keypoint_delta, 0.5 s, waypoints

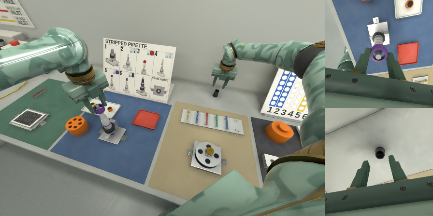R 317 460 586, 6 99 13, 91 0 -41, 43. L -231 345 318, -4 100 2, 64 1 77, 37. Base. Head -28 48. Camera 545, 0 74 67, 100 0 0

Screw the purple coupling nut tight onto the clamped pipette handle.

R500500500 L509547491478498507490499523 B500500500
